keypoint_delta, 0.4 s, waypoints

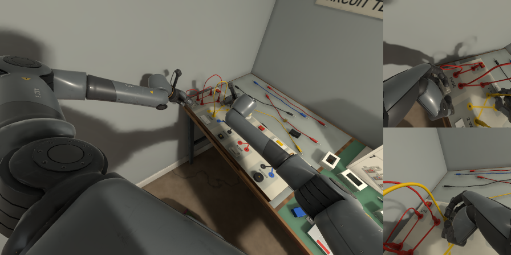R 171 518 579, -55 67 51, 77 16 62, 0, tips 16 34 108, 25 55 109, 6 45 64, -14 43 56. L 3 511 557, 80 60 -11, 27 -52 -81, 10, tips 17 -28 108, 26 -64 109, 6 -44 75, -13 -40 67. Base. Head 28 52. Camera 1393, 0 79 62, 100 0 0

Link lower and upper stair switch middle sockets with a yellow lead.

R492490505518523486519522486t501507497i499493496m500500500r500500500 L500499500502498496499503503t500501500i500499501m500500500r500500499
